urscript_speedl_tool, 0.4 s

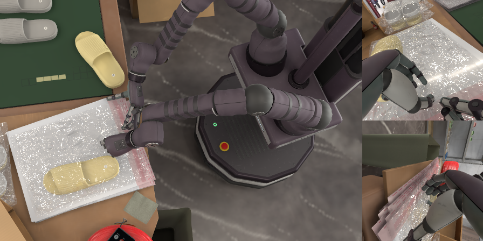R -36 1753 627, -67 64 -38, 56 9 -83, 112, tips 15 -21 138, 20 105 141, 4 106 141, -13 106 136, -28 108 120. L -48 1760 521, -10 95 29, 93 -1 36, 11, tips 16 -22 140, 15 -61 141, 7 -35 80, -9 -32 70, -22 -32 63. Camera 2547, 11 94 32, 99 -11 0

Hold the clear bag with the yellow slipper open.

speedl(in_tool([0.000, 0.000, 0.000, 0.00, 0.00, 0.00]), a=5) # right
rq_move(4) # right
set_thumb([0.000, 0.000, 0.000]) # right
set_index([0.002, 0.002, -0.002]) # right
set_middle([0.000, 0.000, 0.000]) # right
set_ring([0.000, 0.000, 0.000]) # right
set_little([0.000, 0.000, 0.000]) # right
speedl(in_tool([0.001, -0.016, 0.000, 0.00, 0.00, 0.00]), a=5) # left
rq_move(250) # left
set_thumb([0.001, -0.009, 0.001]) # left
set_index([0.000, 0.014, 0.001]) # left
set_middle([0.000, 0.000, 0.000]) # left
set_ring([0.000, 0.000, 0.000]) # left
set_little([0.000, 0.000, 0.000]) # left
